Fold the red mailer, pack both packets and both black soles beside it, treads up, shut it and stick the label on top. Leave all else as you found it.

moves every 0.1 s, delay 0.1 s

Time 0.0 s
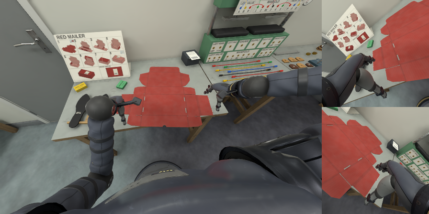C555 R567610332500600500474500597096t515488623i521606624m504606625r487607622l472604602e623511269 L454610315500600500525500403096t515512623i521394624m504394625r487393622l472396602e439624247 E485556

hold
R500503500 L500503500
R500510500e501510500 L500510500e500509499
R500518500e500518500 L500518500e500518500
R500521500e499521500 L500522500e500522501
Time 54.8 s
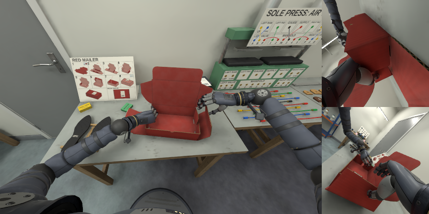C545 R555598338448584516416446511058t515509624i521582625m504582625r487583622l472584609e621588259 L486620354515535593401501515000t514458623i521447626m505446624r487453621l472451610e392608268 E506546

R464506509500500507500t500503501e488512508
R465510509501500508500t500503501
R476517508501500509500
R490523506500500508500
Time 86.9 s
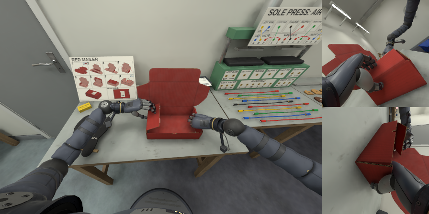C545 R550628340506570571400500508007t513534625i521554624m504557624r487556622l472555609e625590247 L485610341572569508431572500056t515489625i521418625m504418625r487418621l472415610e399611272 E506546

Rt502507498 L501501501
Rt502506499i500499500 L502501501501499504500
Rt502506498 L504503501503498511500i500500501
Rt502508498 L506504500504497516500
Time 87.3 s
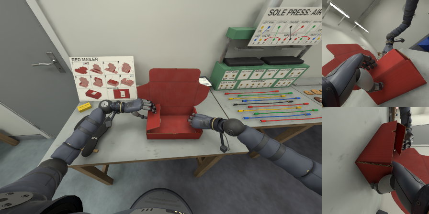C545 R550628340506571571400500508008t513533625i521555625m504557624r487556622l472555609e625590247 L485611341569572510428569500056t515489625i521418625m504418625r487418621l472415610e399610272 E506546

Rt502507498r500499500 L507505500504497518500e487482511
L507505500505497518500e490482513
L507505500505497517500e494484512
Rr501498499 L506506500506497517500t500497499i500500499r500505500l501505500
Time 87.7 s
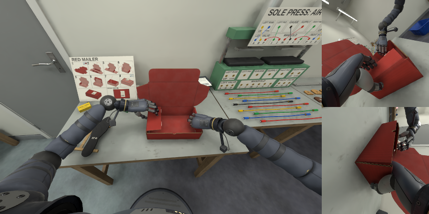C545 R550628340506571571400500508008t513533625i521554625m504558624r487556622l472555609e625590248 L487613341547586518412548501056t515489625i521418626m504418625r487418621l472415610e394603277 E506546

L505507500507497516500t500492499i500503499m500502500
L505508500508497516500
Rr500499500 L505509500509497516500t500493500i500504500m500503500r500503500l500503500
L504511499511498514500t501493500i500504500
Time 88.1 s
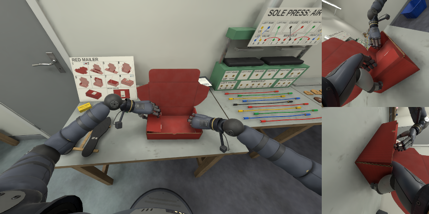C545 R550628340506570571400500508008t513533625i521554625m504558624r488556622l472555609e625590248 L487616341525592530403526501051t515486624i521419625m504420625r487422621l473420609e393599281 E506546

L502512499513498512500m500502500r500502500l500503500
Ri500498499r500498499 L501512498513498509500t501493500
L500510499512498505500t501492500i500503500m500503500r500503500l500502500
L499509499511499502500t501491499i500504500m500503500l500502500
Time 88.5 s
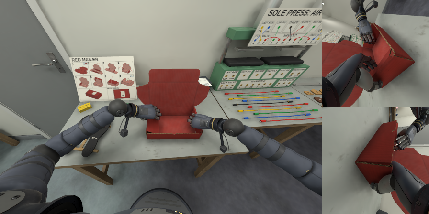C545 R550628340506570571400500508007t513533625i521554625m504558624r488556622l472555609e625590248 L487620340509587548401510500045t514482624i521423625m504422625r487425621l473423609e394599282 E506546

Rt502508498 L499509499511499501500t502490499i500505500m500504500r500503500l500503500
L499508499510499501500t502490498i500506499m500504499r500503500l500503500
Rt502509497 L499507500508500501500t503489498i500507499m500504499r500503500l500503500
L498507500506500501500t503488498i500507499m500504499r500503500l500503500
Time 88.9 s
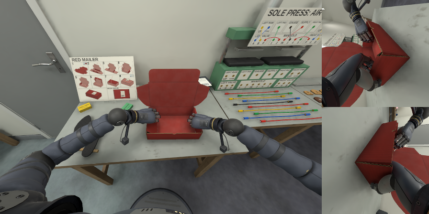C545 R550628340506570571400500508007t513534625i521554624m504558624r487556622l472555609e625590248 L486622340507579561400509500035t514477623i521426625m504427624r487429621l473427609e391601276 E506546

Ri499497499l501499500 L498507500505500500500t503488498i500507499m500503500
Rt502511497m500499500 L499506500505500500500t503488498i500507499m500503500r500502500l500502500
Rt502513497i500496499 L499506500505500500500t504488498i499508499m500503500r500502500l500502500
Rl500499500 L498507502504499497500t504487497i499508499m500504500r500503500l500503500
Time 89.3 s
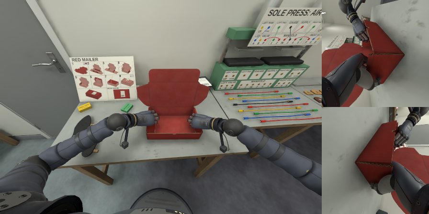C545 R550628340506570571400500508007t513534624i520554624m504557624r487556622l473555610e625590248 L484623340507573568400508501026t513472623i521431624m504431624r487432621l473430610e390602272 E506546

L495511505503499493500t504486497i500509499m500504500r500503500
Rt502510497i499497499 L494511507501500492500t504485496i500510498m500504500r500503500l500503500
Rt502507498i499498499m500501500 Lt504485496i500512497m500504499r500503500l500503500
Rt502506498i500499499r500499500 Lt505486496i499513497m500506498l500503500
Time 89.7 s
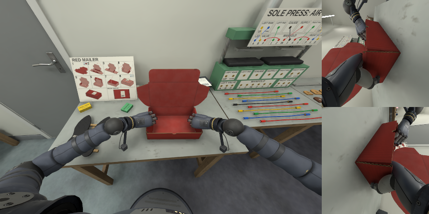C545 R550628340506570571400500509007t513534625i521554625m504557624r487556622l473555610e625590248 L483625341513570571402517501017t514466622i521433625m504434625r488435621l473433610e387603268 E506546

Rt501505499 L499507505t505486496i499514497m500507498r500503500
Rt501505499i501500500m500501501 L499511505t506484495i499514496m500507498r500504499l500502500
Rt502508498i500498500m501500500r500498499l499499499 L499515504499499502500t506483494i499514496m501508498
Rm500499500 L500519504499499505500t507482494i500513496r501504499l500502500
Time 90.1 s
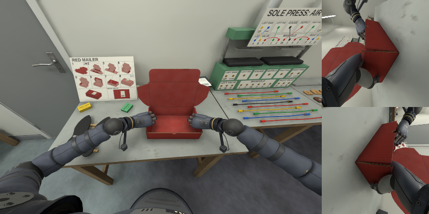C545 R550628340506570571400500509008t513533625i521555625m504558625r487556622l473555610e625590248 L483625342513569571402517501012t512464622i521437624m504437624r487437622l472436610e386602268 E506546

Ri499499500m500499500l500499499 L500523504498500508500t505480493i500511497m500505499
Rt502507498l501499500 L501526504498500511500t506480492i500509497m500504499
Rt502505499i500501500m500501500 L501529503499500511500t506479491r500502499
L501528504500501508500i500506497r500502499
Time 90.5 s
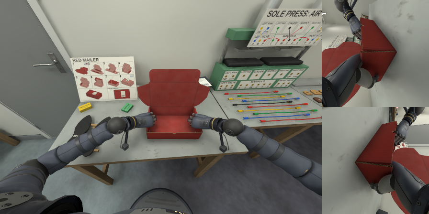C545 R551628341506570571400500509008t513533625i521554625m504557625r487556622l472555609e625590249 L483627342505571570400507500004t510462621i521443623m504441623r488440621l472437610e389604271 E506546

Rt502504499 Lt508479491i500507497m500502499
L502525504t509478491
Rt502506499
Rt502507498i500499500 L500524504
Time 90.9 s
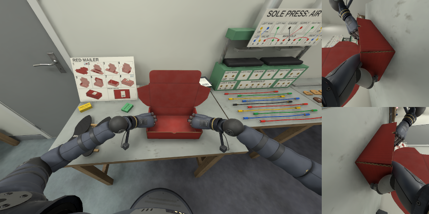C545 R551628341506570571400500508009t514532625i521555625m504558625r487555622l473555609e625590249 L483628342502572569400503500004t509462621i521443623m504441623r488441620l472438610e390604272 E506546

Rt502508498m500499500
L501524504
hold
R502509501t502507498 L501521505502502502500
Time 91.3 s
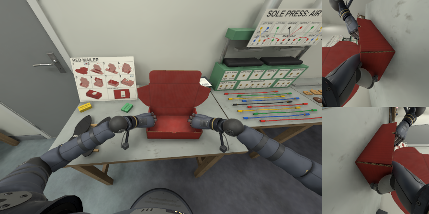C545 R551628341506570571400500509008t514533625i521554625m504557625r487555622l473555609e625590249 L483628342503572569400503500004t509462621i521443623m504441623r488441620l472438610e390604272 E506546

R503508498502500501500t502506499m500501500 L502517507502505502500
R503506495 L502512509502507502500r500501500
R503505493502500502500t502505499i500501500 L502508510502507501500
R502508496r501500500l500501500 L501507509502505500500t508475490i499511497m500505499l500503500
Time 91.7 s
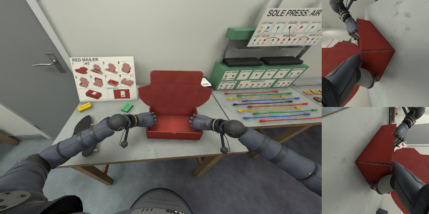C545 R551628338507570571400500510010t514531625i521554625m504558625r487554621l473554609e625590247 L483627343506572569400502507004t510461621i521442623m504441623r488441620l472438610e389601274 E506546

R501513499502499502500i500502500r500502500l500503500 L500508506502503500500t508475489i499512496r500502500
R501518500t501506499i500503501r500504500l500505500 L499510504m500506498l500503500
R502524500502498502500t501506499l500505500 L499512504
R502525501t502508498 L499513505r500503499
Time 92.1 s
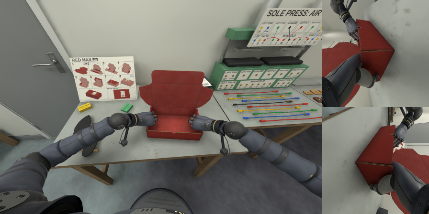C545 R551628338506570571401497511014t513529626i521557626m504558625r488557621l473558609e626590246 L484627344507571570400502509004t511461622i520442624m504442624r488441621l472441610e389601275 E506546

Rt503510498
Rt504511498
Rt505513498
Rt506513497i500501499m500501500r500501500l500501500
R503519502t507513497i500502500m500502501r500503500l500502500 L499511504t507481493i500509497m501504499r500502499l500501499
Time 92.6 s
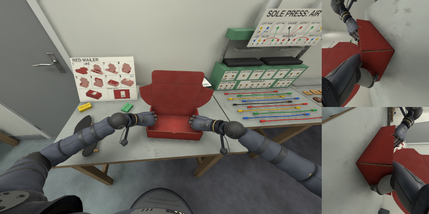C545 R551629338506572569401497511014t512529626i521558626m504558625r488558621l473560609e625590247 L484627344508572569400502509004t511461622i520442624m504442624r488441621l472441610e390601276 E506546

R502515502t507515497i500501500m500501501r500501500l500501500 L499509504t506486495i500506498m501503499r500501500
R502510502t507511496i500504500m500503500r500504500l500504500 L499506504t503493498i500503499m500501500
R502505501t508514496i500501500m500500499r500500501l499501500 L498504504t500499500i500501500m499500500r500501500l500500501
R501501501t507509496i500505500m500505500r500505500l499505500 L498502504t500501500i500499500m499499500r500499500l500498501
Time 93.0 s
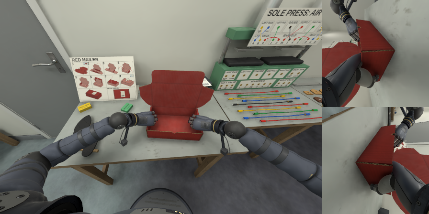C545 R551628337506571570401498511016t514530625i521561625m504561625r487561621l473563609e625590245 L484627343508572569400502509005t511462622i520442624m504441624r488441621l472441609e389600275 E506546

R501497500t506511496i500501500m500501500r500501500l500501500 L498499504t500499500i500500499m500500499r500500499l500499500
R500484499t504506497i500505500m500505501r500505500l500505500 L498486503t500500499i500499499m500499499r500498500l500498500
R499465497t502506497i500501500m500501500r500501500l500501500 L499466501
R499452496t499498499i500505500m500505500r500505500l500505500 L500453498t501508500i500492501m500493501r500492500l501491500
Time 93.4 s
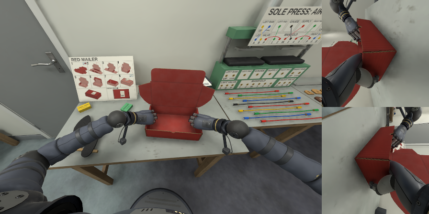C545 R551623336505570572401497510015t520534623i521565626m504564625r487565622l472567609e626588244 L483622344508571570400501510009t511464622i521441623m504440623r488440621l472439610e388599275 E506546

R499450496t498496500m500504500 L500451498t503508501i500495501m500495501r500495500l500493500
R504459498496504507500t497494500 L489465496497500500500t504513502i500492502m500492502r500492500l500490499
R511472499489510516500t496493502 L471486493492500501500t503505502i500498501m500497501r500497501l500497500
R515480499484513521500t497494502r500501500 L458500490489500501500t501505501i500494501m500494501r500494500l500494500
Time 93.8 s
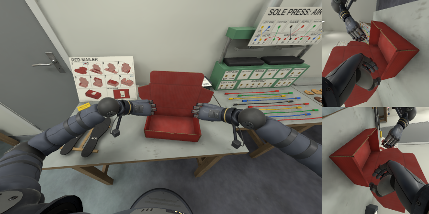C545 R552604335502572569401490514024t518530622i521568626m504568625r487569622l473571609e629580245 L480606342508573568401502510027t514475624i521433625m504433625r488432621l472429609e386591280 E506546

R516481498483515523500 L454503489488499501500t501499500i500499500m500499500r500499500l500499500
R517482499483515523500 L454504489488499501500t500504500i500495500m500495500r500495500l500496500
R518484499483515523500t499499500i500501500m500501500l500501500 L455504490489499501500t501500500i500499500m500499500r500500501l500501500
R517485500483515523500 L456504490489500501500t500505500i500495500m500495500r500495500l500495500
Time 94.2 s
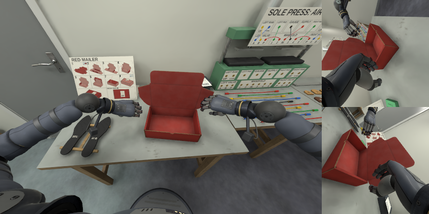C545 R559596334488586550415465540029t516525624i521569626m504569625r487570622l473571609e633575240 L460607337506584554400502509034t515478624i521429625m504428625r488427622l472426609e373579270 E506546

R517485501484515522500 L455503489488500501500t500501500i500499500m501500500r500500499l500499500
R516486504484515522500 L455503489488499501500t500506500i500495500m500495500r500495500l500495500
R516488506483515523500r500501500 L455504490488499501500t500501500i500499500m500499500r500499500l500500499
R516491508483514523500 L456504490488499501500t500505500i500495500m500495500r500495500l500495500
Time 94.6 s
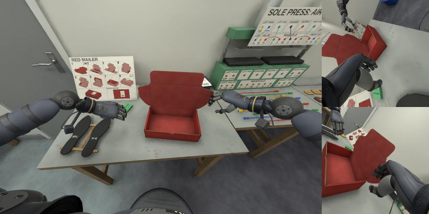C545 R565590334467588534442453566030t515524624i521569626m504569626r487570622l473572609e635571235 L441608332505592540400502508042t515482624i521425625m504425625r487424622l472422610e365565259 E506546

R516493510483515522500 L456504490488499502500t500501500i501500500m500499500r500499500l500499500
R515495512483515522500 L455504489488500502500t500505500i500495500m500495500r500495500l500495500
R514496514484515523500t500499500i500501500m500501500l500501500 L455504489488500501500t500501500i500499500m500500499r500499500l500499500
R513498516484515523500 L455504489488499501500t500505500i500495500m500495500r500495500l500495500
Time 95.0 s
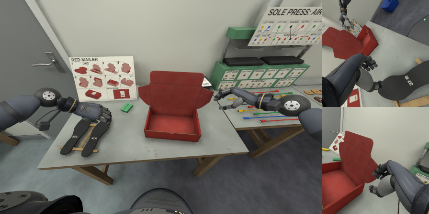C545 R571587338444580522474458587030t515524624i521569626m504570626r487571622l473572609e635570234 L422610327503597523400501507049t515485624i521421625m504421625r487420622l473419609e362554252 E506546

R513500518483515522500 L455504490488499502500t500501500i500499500m500499500r500499500l500499500
R513502520483515522500 L455504490488499502500t500505500i500495500m500495500r500495500l500496500
R513502521484515523500 L456505489488500501500t500501500i500499500m501500500r501500500l500498500
R512502520484515523500 L456505489488500501500t500505500i500495500m500495500r500495500l500496500
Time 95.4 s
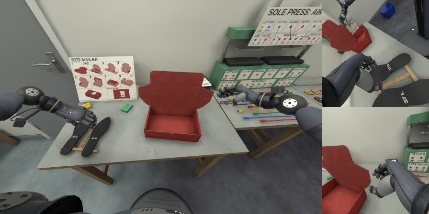C545 R576586346424562519507478597032t515524624i521570626m504570626r487571622l473573609e634572237 L402611322501600507400501506056t515488624i521418625m504417625r487417622l472414609e362549249 E506546

R511503520483515522500 L456504490489499502500l500497500
R509502515487511516500 L467503493492499502500
R504501507494505508500 L485502496496500501500r500499500
L497501499
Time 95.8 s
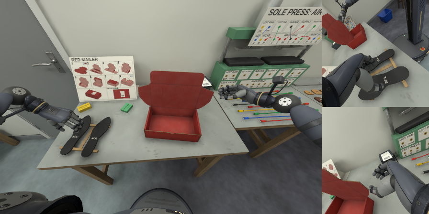C545 R580586353413543523527503596032t515524624i521570626m504570626r487571622l473573609e633574240 L386613318500600493400500505063t514492624i521414625m504414625r488413622l472411609e362551250 E506546

hold
R501500499
hold
hold
L500500499
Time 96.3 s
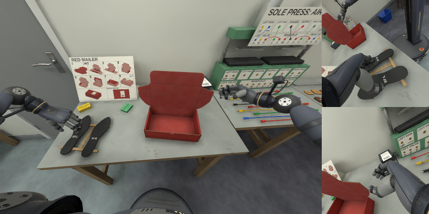C545 R580586353413542524527503596032t515524624i521570626m504570626r487571622l473573609e633574240 L386613318500600493400500505063t515492624i521414625m504414625r488413622l472411609e362552250 E506546

hold
hold
L499502499
L497515498499503500500
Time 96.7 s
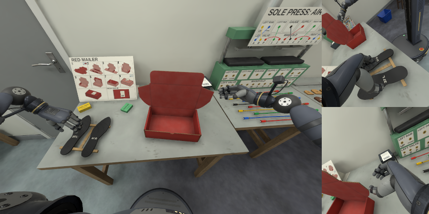C545 R580586353413542524527503596032t515524624i521570626m504570626r487571622l473573609e633574240 L386613318500600493400500505064t515492624i521414625m504414625r488413622l472411609e362551250 E506546

L495529496499506500500
L496535497500505500500
L498531499
L500521499
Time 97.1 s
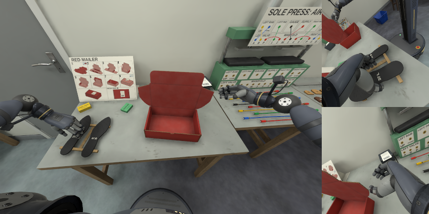C545 R580586353413542524527503596032t515524624i521570626m504570626r487571622l473573609e633574240 L385625317499600492401500511064t515492624i521414625m504414625r488413622l472411609e362556252 E506546

L500511499
L500504500
hold
hold
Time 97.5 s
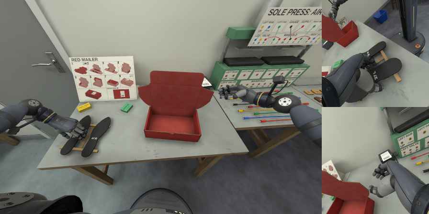C545 R580586353413542524527503596032t515524624i521570626m504570626r487571622l473573609e633574240 L385629317499600492401500511064t515492624i521414625m504414625r488413622l472411609e363559253 E506546

Lt500495500i500504500m500504500r500504500l500502500
Lt500488500i500512500m500512500r500512500l500510500
Lt500488500i500512500m500512500r500512500l500510500
Lt500490500i500511500m500511500r500504500l500510499
Lt501494499i500500499m500498499r500501500l500503500
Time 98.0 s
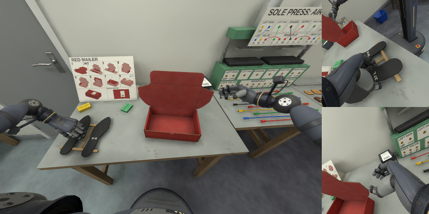C545 R580586353413542524527503596032t515524624i521570626m504570626r487571622l473573609e633574240 L385629317499600492401500511046t515485625i521424626m504423625r487421622l473420610e363559253 E506546

Lt501483497i500503499m500500499r500503499
Lt502473494i500509498m500503498r500504499
Li499512498m500507498
Lt501474493i499517497m500511498r501505499l500504500
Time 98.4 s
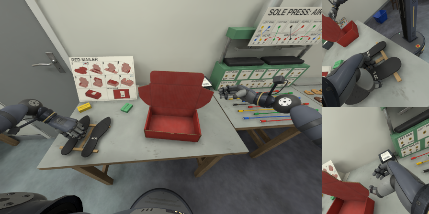C545 R580586353413542524527503596032t515524624i521570626m504570626r487571622l473573609e633574240 L385629317499600492401500511042t516481624i521424625m504422625r487420622l473423610e363559253 E506546

Lt500474493m501512498l500505500
Lm501511498r501505499
Lm501510498
hold
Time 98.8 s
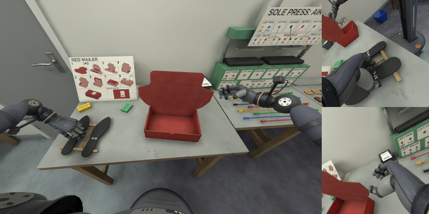C545 R580586353413542524527503596032t515524624i521570626m504570626r487571622l473573609e633574240 L385629317499600492401500511041t516481624i520426625m504424625r488421621l473428610e363559253 E506546

hold
hold
L500499500
Lt499473492i500515497m500509498
hold
L500499499
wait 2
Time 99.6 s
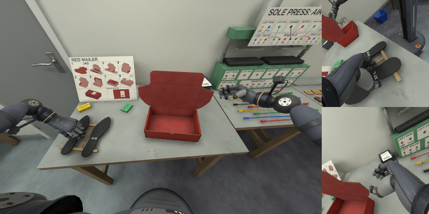C545 R580586353413542524527503596032t515524624i521570626m504570626r487571622l473573609e633574240 L385629317499600492401500511041t515481624i521426625m504424625r488421621l473428610e363559252 E506546

L500489500
L501477501
L507468502500498500500
L517466502500495500500
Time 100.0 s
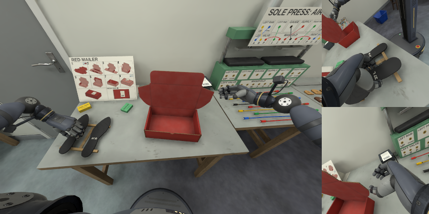C545 R580586353413542524527503596032t515524624i521570626m504570626r487571622l473573609e633574240 L385624317499600492401500511041t515481624i521426625m504424625r488421621l473428610e363556252 E506546

L535474505500489500500
L552485508500483500500
L561492510500480500500
L563493511501479500500
